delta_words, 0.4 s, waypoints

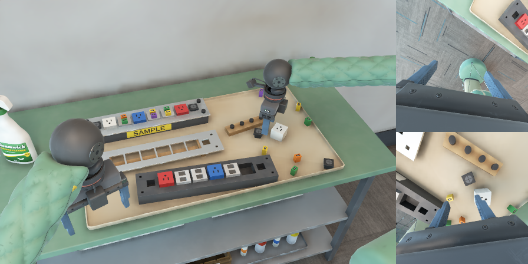R 244 904 955, 0 100 0, 43 0 90, 59. L -199 691 459, 0 100 0, 83 0 55, 110. Camera 1004, 1 70 71, 100 -1 0

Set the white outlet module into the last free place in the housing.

R right 52 down 21 away 40 cw 6 open 1 L right 1 tipaway 0
